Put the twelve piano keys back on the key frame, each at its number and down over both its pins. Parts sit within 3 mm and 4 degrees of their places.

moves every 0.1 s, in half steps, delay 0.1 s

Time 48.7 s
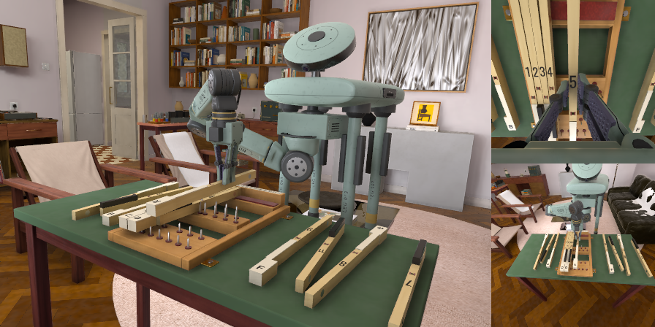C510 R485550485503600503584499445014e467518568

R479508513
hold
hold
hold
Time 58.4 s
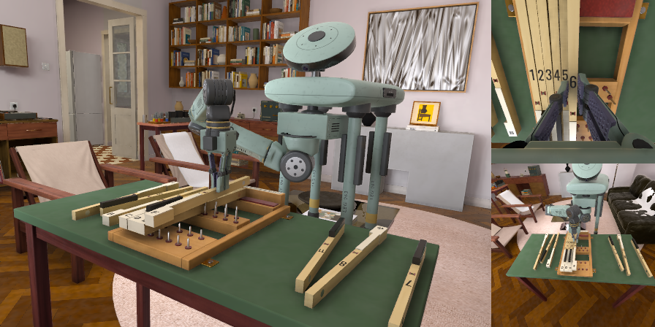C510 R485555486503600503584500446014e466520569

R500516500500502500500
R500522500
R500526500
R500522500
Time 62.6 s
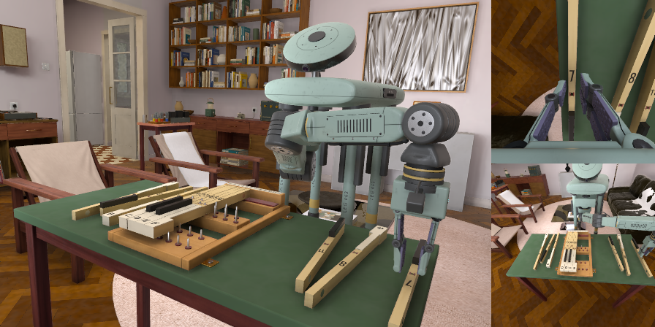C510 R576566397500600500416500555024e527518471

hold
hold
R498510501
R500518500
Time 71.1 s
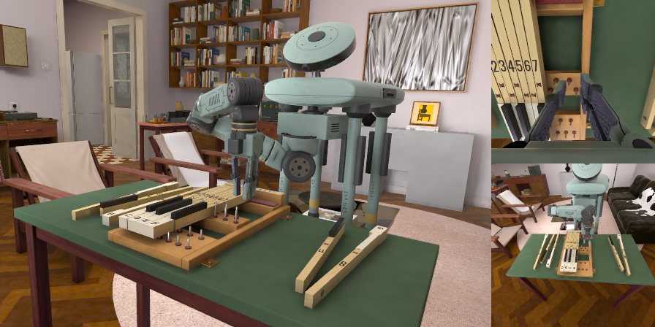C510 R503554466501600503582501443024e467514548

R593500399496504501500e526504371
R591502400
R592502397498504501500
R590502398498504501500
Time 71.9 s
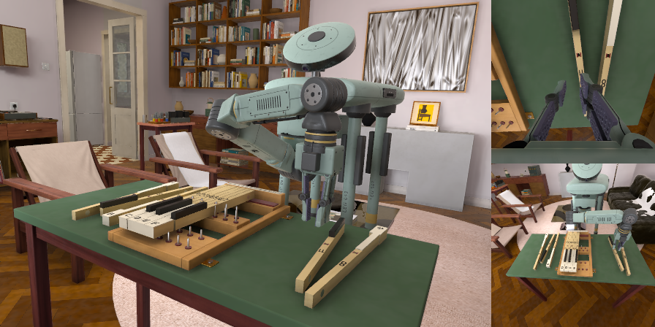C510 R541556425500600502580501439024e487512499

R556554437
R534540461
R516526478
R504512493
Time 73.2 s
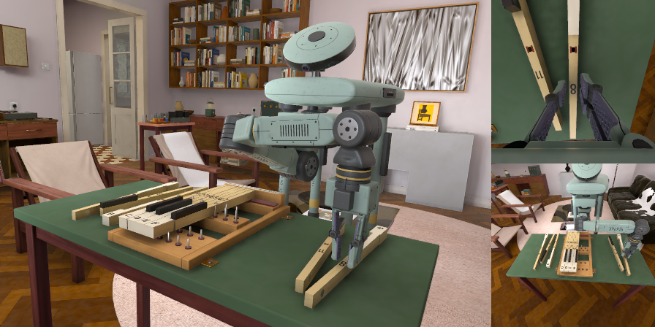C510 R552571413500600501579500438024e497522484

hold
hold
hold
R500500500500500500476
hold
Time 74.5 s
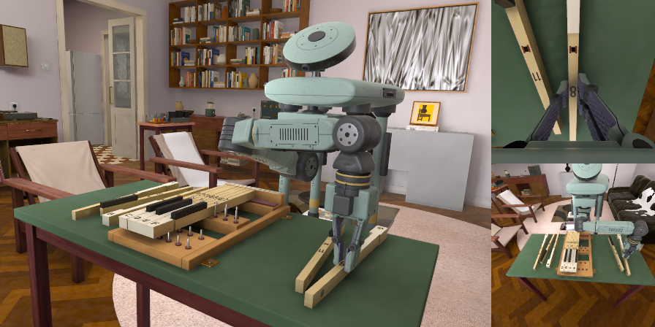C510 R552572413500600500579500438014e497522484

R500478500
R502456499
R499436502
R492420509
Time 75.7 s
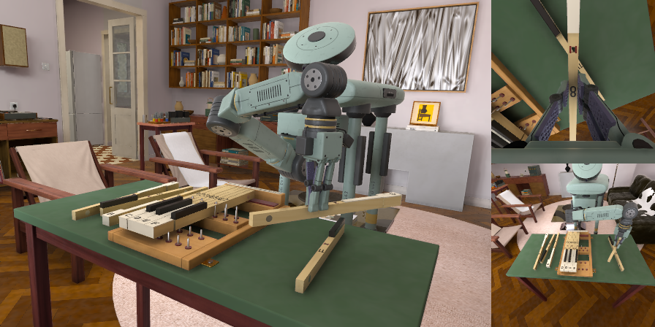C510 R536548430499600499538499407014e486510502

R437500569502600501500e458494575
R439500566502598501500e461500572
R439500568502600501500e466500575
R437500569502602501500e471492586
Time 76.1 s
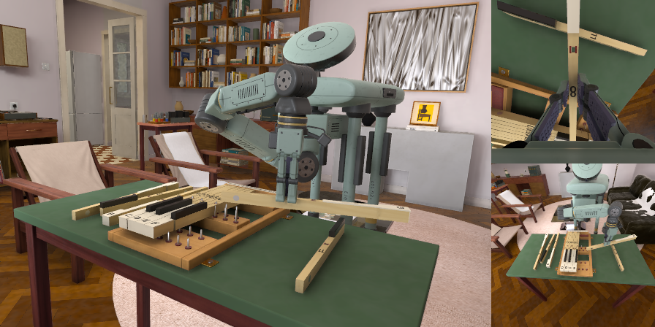C510 R523548446498600500460500408014e475510522

R437500569502600501500e474498581
R439498568502600501500e477502582
R440500566502598501500e485496584
R439500566504600501500e485504582
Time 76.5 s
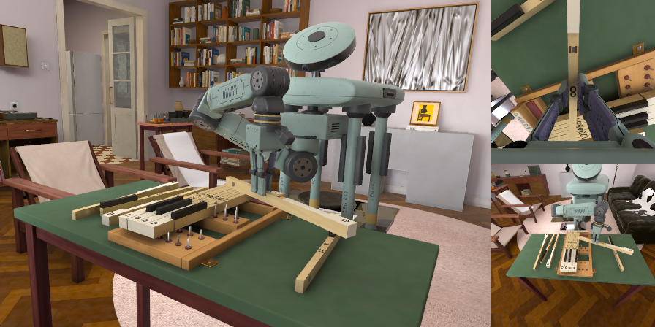C510 R511548459498600502414500449014e471509535

R439500568504598499500e490504584
R440500566502596499500e500494590
R448504557502586499500e503496580
R456510549502572499500e495516560
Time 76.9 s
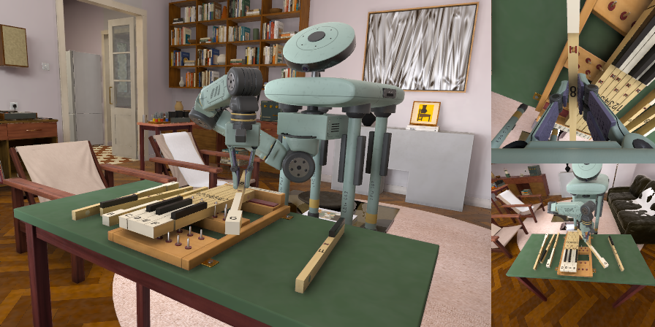C510 R499548472501600504401500516014e470509553

R471514534502550499500e493520540
R483512520502528501500
R492506509501512502500
hold
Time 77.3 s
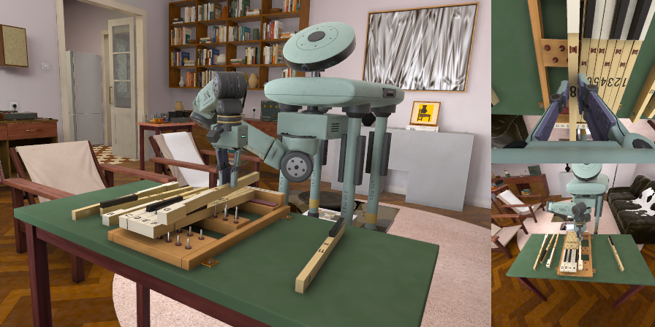C510 R492551480503600504416500554014e469511563

hold
hold
R502504499
R500510500
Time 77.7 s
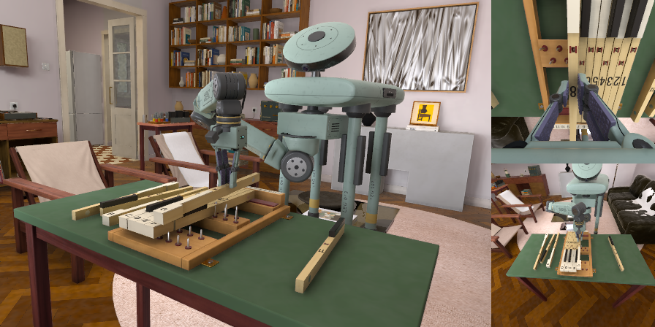C510 R492551480502600504416500555014e469511563

R499516502
R497516505
R499514504
R501512502
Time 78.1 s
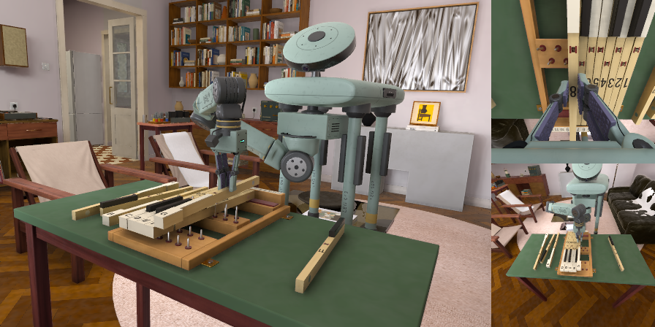C510 R491554481502600504416500555014e469512564

R500514500
R500518500
R500524500500502500500
R500528500
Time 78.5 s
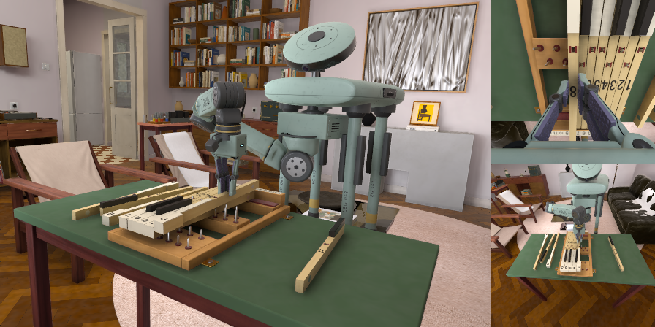C510 R492558481502600504416500555014e468514565

R500522500
R500512500
R500504500
hold
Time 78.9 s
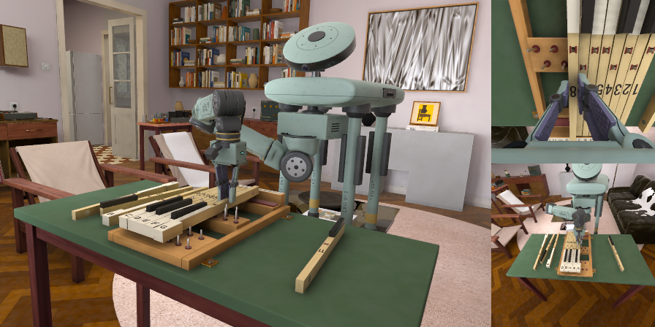C510 R492561481502600504417500555014e468515565

hold
R500502500499500498510
hold
hold
hold
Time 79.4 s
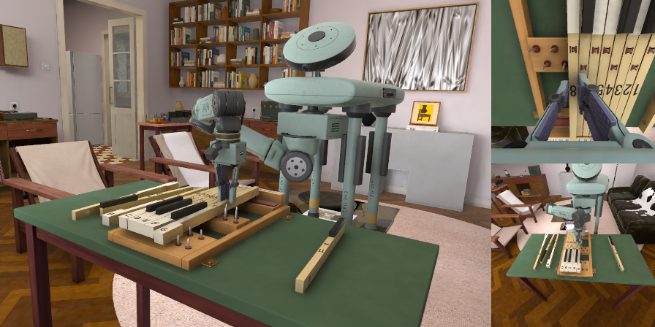C510 R492561481503600504417500555017e467515565

hold
hold
hold
hold
R498496501
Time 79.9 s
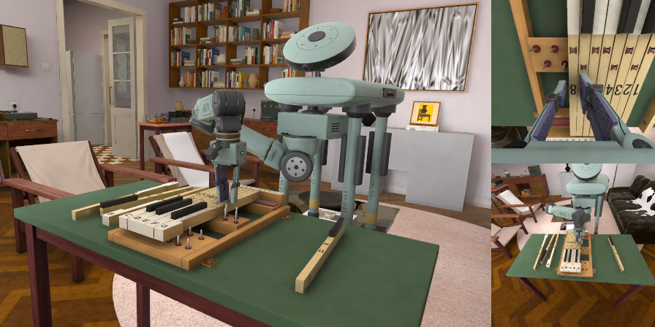C510 R492561481503600504417500555023e467515565

R497490503
R488474510
R475464520
R452466535501502502500
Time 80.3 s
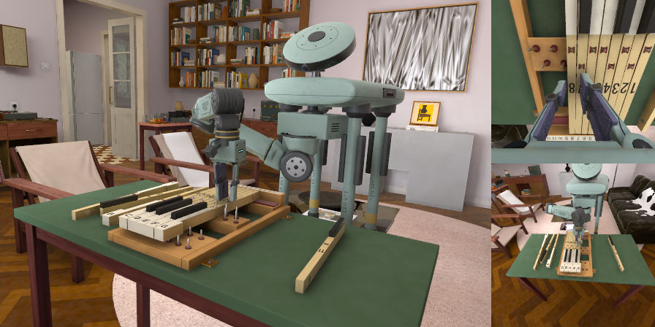C510 R490558482503600504417500555024e468514567

R431478550501504502500
R416490561498504501500
R407498567498502501500
R402500571499502502500
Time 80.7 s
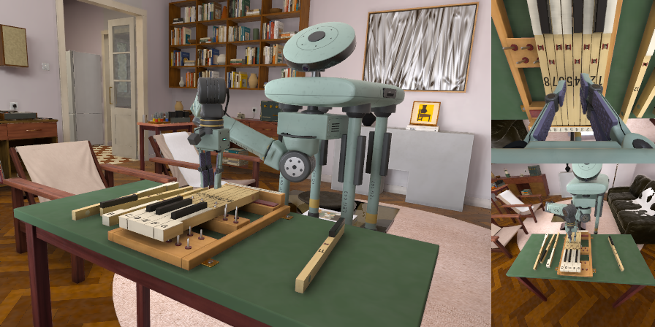C510 R475554493503600503418501557024e470518580

R404500571499504502500e525504563
R403502573499504502500e530496560
R403506573499504502500
R404518571499504502500e519510542
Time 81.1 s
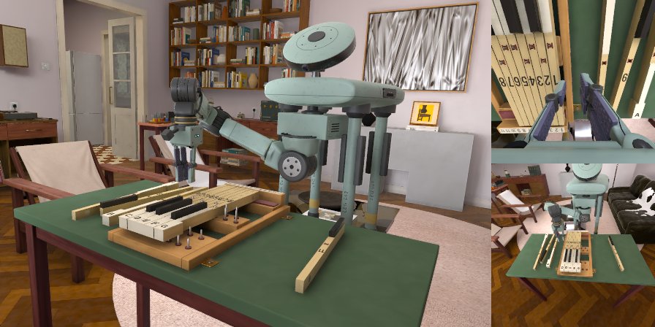C510 R455554508502600501419501559024e475520592

R409534565e522500537
R423546557499502504500e516508531
R440552543499502504500
R462542526
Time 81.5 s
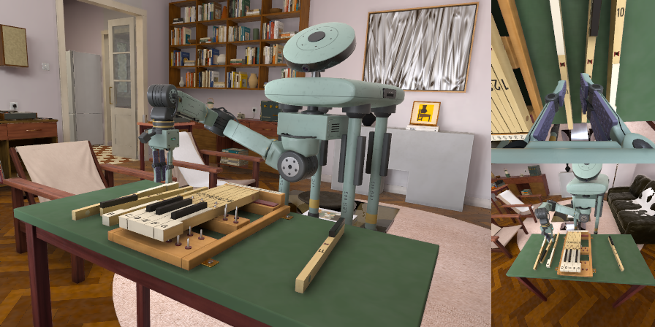C510 R439560520501600500420501560024e478521598

R481524514
R495508504
hold
hold
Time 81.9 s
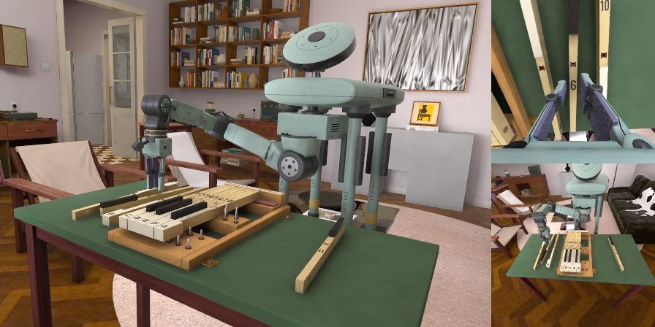C510 R434566524500600500421500561024e478525600

hold
hold
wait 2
R502508499
R502518499
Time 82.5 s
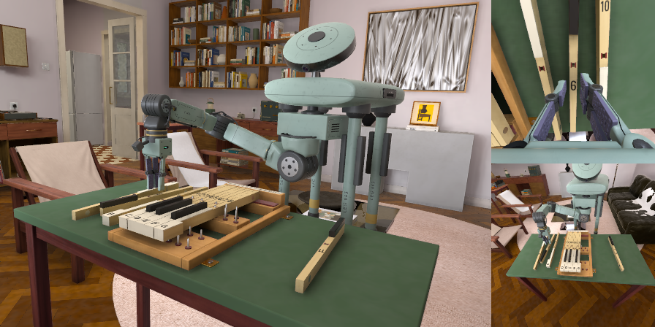C510 R434566523500600500421500561024e478525600

R500526500
R500526500
R500522500
R500514500
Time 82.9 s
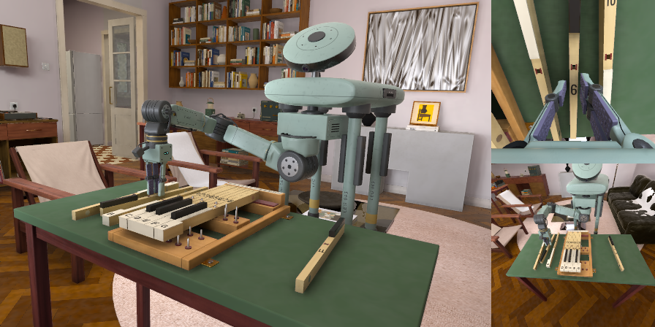C510 R434571523500600500421500561024e477527601

R500506500
hold
hold
R499500502
hold
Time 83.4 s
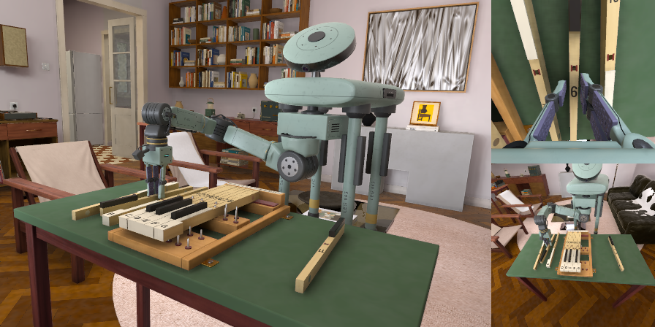C510 R434572523500600500421500561024e477528601

hold
hold
R498500501500500500476
hold
R500500500
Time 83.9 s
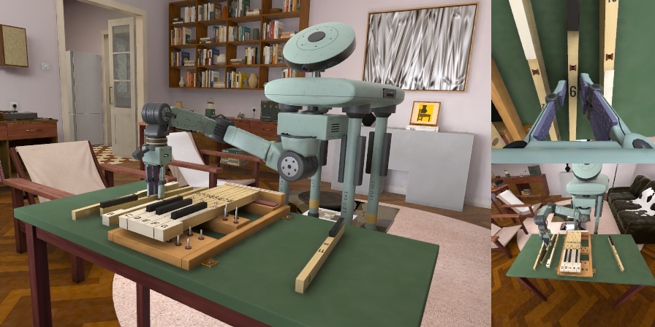C510 R434572524500600500421500561021e477528601

hold
hold
hold
hold
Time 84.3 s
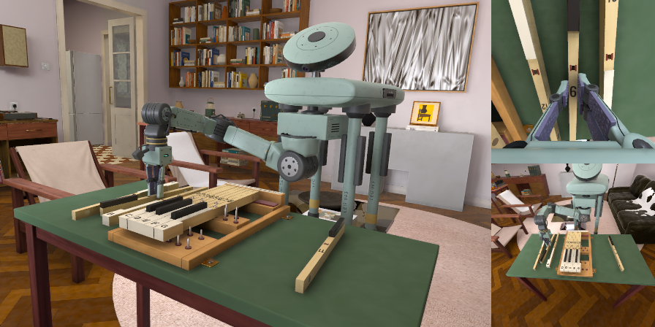C510 R434572524500600500421500561014e477528601

hold
hold
R500496500
R500488500
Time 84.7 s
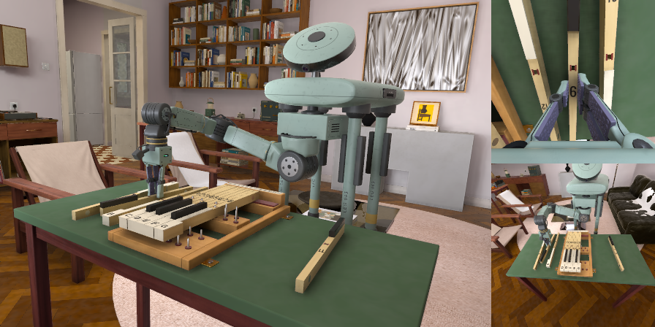C510 R434572524500600500421500561014e477528601

R500466500
R501446498
R510426493
R522416483
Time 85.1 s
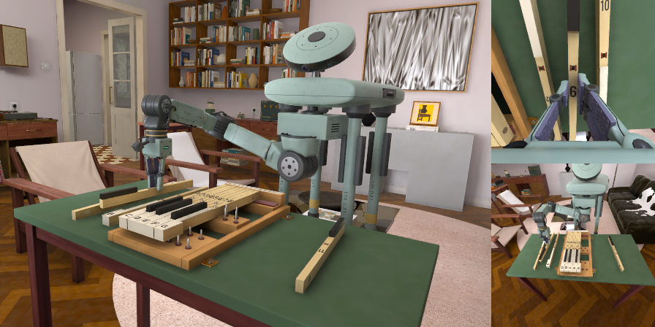C510 R435562523500600500421500561014e478523599

R545422468
R567440451
R589462436501498498500
R599482426501496498500
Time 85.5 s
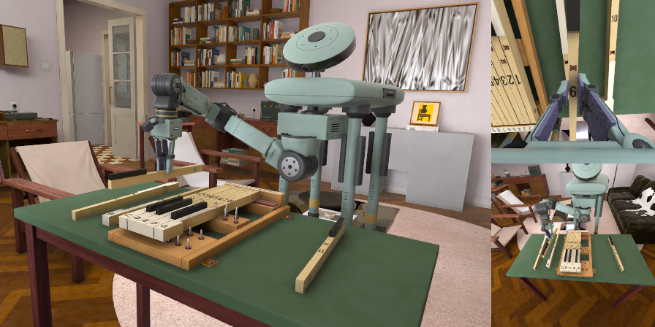C510 R448549514500600501420499561014e479514594

R606496422501496498500e482486455
R607500420501496498500e469504445
R609500419501496496500e472496435
R606500422501494496500e483480430
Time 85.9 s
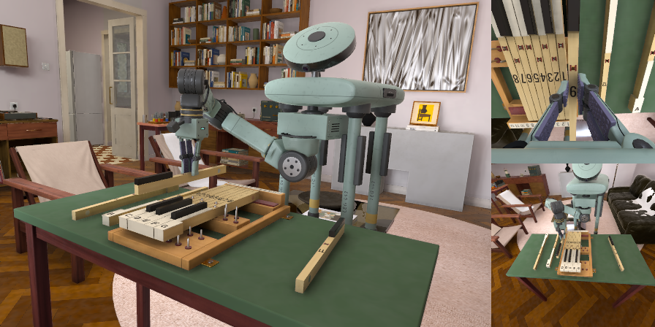C510 R467548500500600502419499559014e476512587

R606500422501494498500e488472424
R601502426501496498500e477496415
R587508436501496498500e478506419
R569514450e487504437
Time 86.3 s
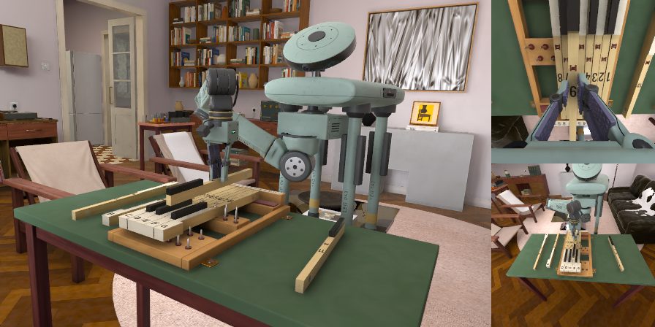C510 R488549484502600503417499556014e472509571

R541512471499498498500e495498464
R520508484e499498482
R505506494
hold
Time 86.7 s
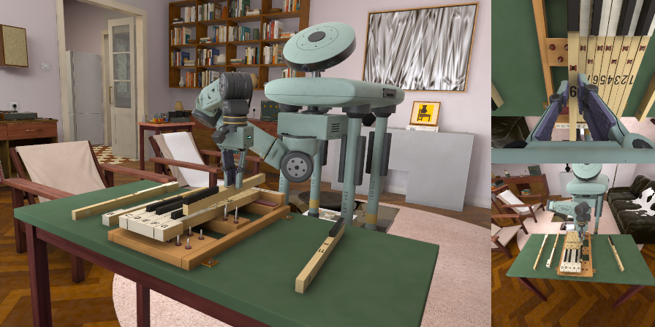C510 R496551478502600504416500555014e470509561

R500500500
hold
hold
R498504501
R498510501
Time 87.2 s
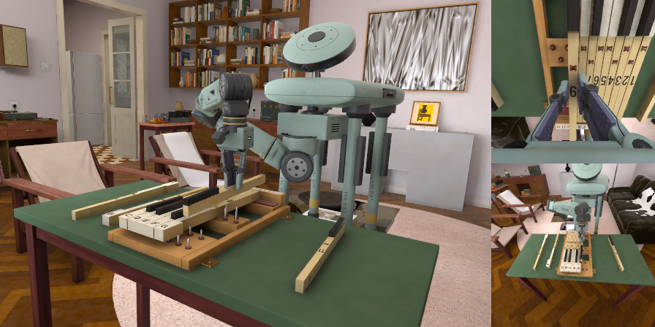C510 R496551478502600503416500555014e470509561

R498516501
R496516501
R497514503
R499514502
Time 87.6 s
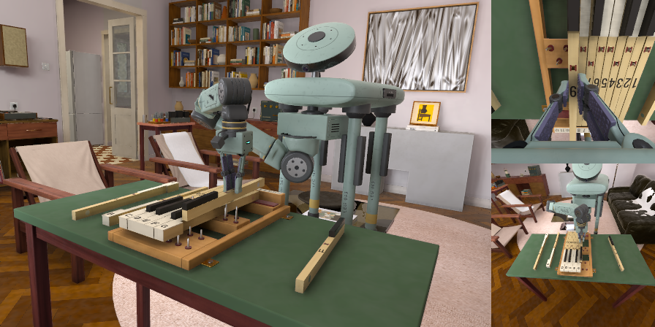C510 R495554479502600503416500555014e470510562

R500514500
R499516498
R499522498
R500526500
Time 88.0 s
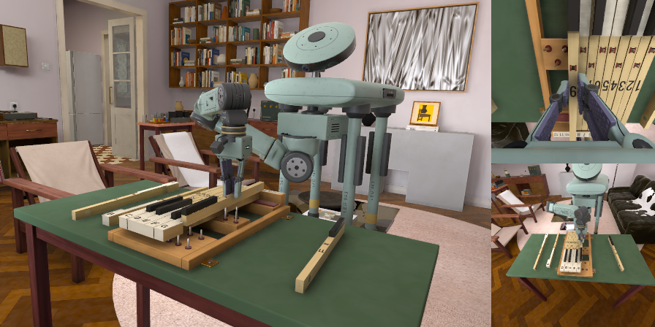C510 R495558479502600504416500555014e469512562

R500520500
R500512500
hold
hold
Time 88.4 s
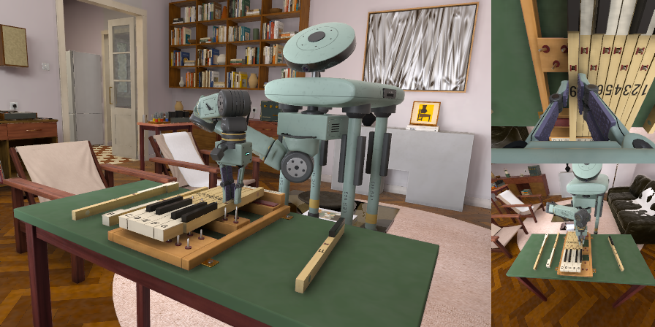C510 R495562479502600503416500555014e468513563

hold
R499500498500500500510
hold
hold
hold
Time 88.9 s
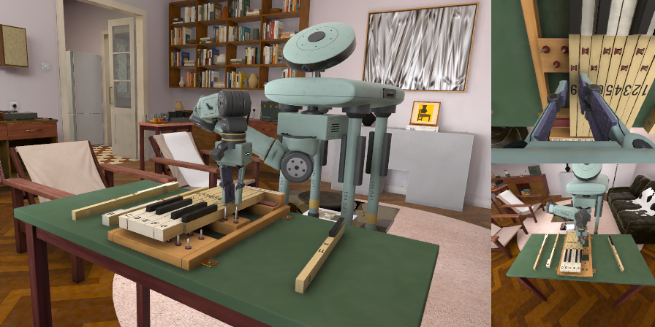C510 R495561479502600503416500555023e468513562

hold
hold
R500496500
R497490503
R483476507
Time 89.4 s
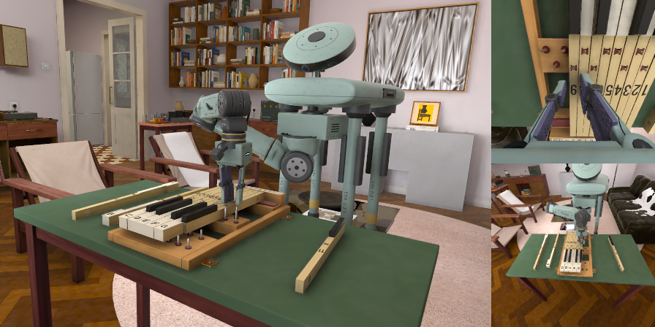C510 R495561479502600503416500555024e468513562

R466464512
R437466521
R411476531500498500500
R391490539498498501500
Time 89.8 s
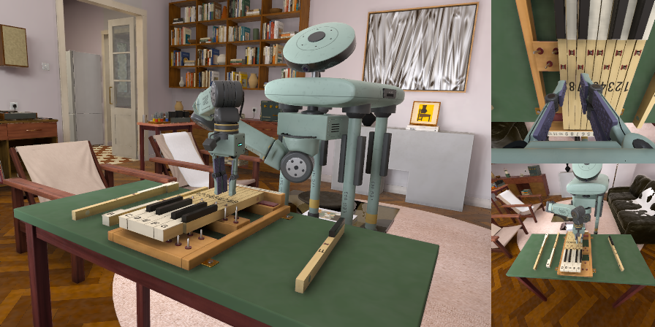C510 R488555481502600503416500555024e469512566

R383498541
R377502543499498502500
R373502544
R375502544499496502500
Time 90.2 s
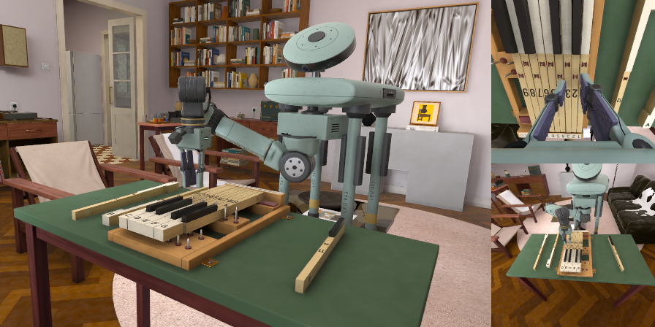C510 R465554489503600502416501554024e469518575

R377502543
R373502544499498504500e507490510
R373506544499498504500e505486503
R379516543
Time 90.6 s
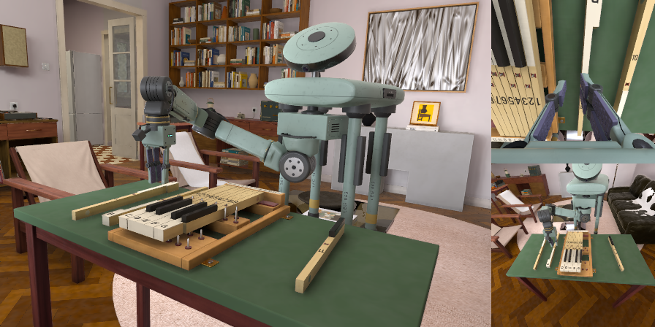C510 R439554498502600501415501552024e469520578

R382534539499498502500
R397550533499498502500
R420552526499498504500
R450540515
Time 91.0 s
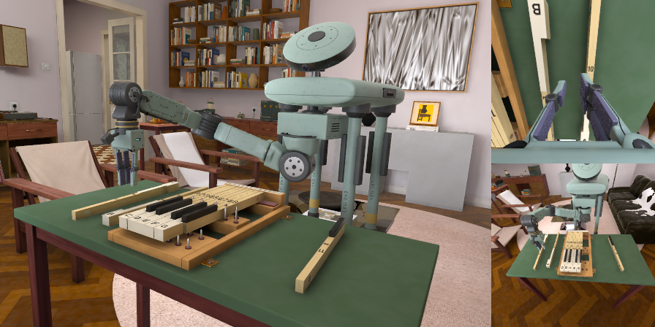C510 R415560507502600500414501551024e467523576

R475524506
R492510500
hold
hold
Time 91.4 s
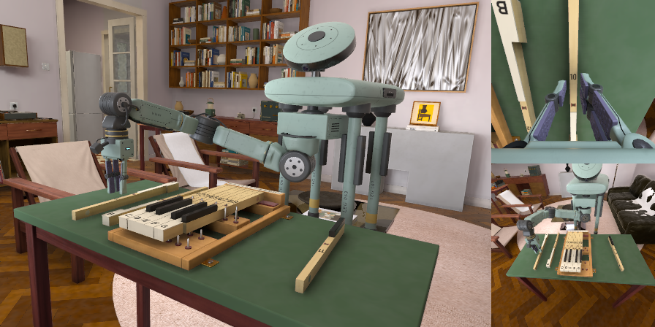C510 R409566509500600500414500551024e466527575

R499508498
R500518500
R500526500
R502526499
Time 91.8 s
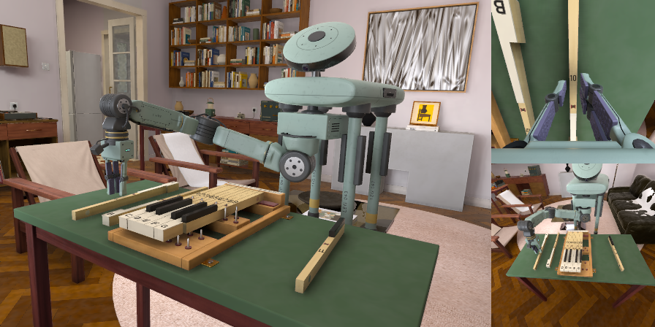C510 R409567509500600500414500551024e466527576

R500522500
R500514500
R500508500
R500502500
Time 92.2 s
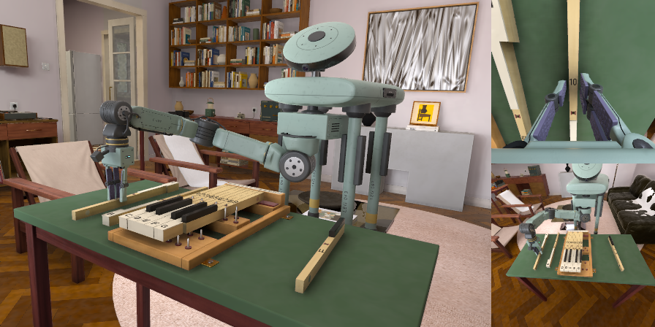C510 R409572509500600500414500551024e465529577

hold
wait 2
R500500500500500500476
hold
hold
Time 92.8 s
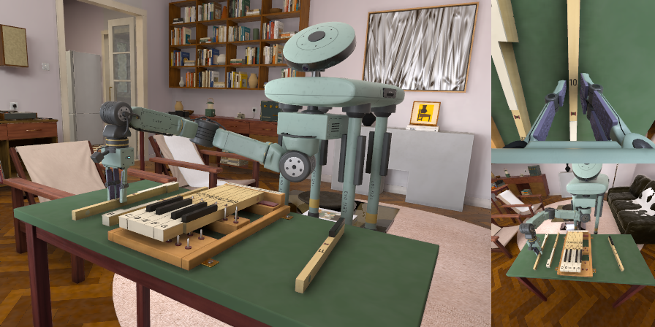C510 R409572509500600500414500551024e465530577

hold
hold
hold
hold
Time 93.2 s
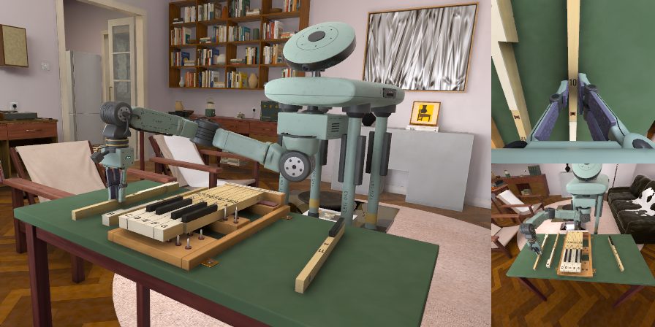C510 R409572509500600500414500551014e465530577

hold
R500498500
R500494500
R500486500
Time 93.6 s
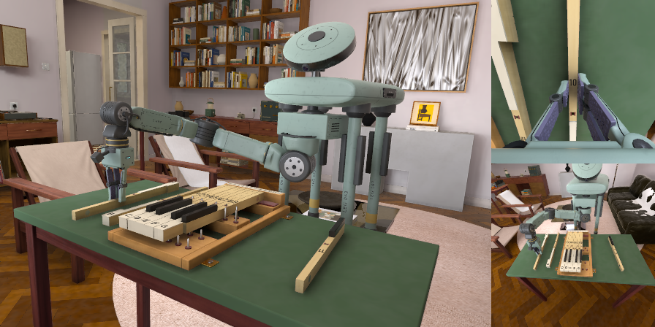C510 R409572509500600500414500551014e465529577

R500466500
R502446499
R510426497
R520418492500498500500
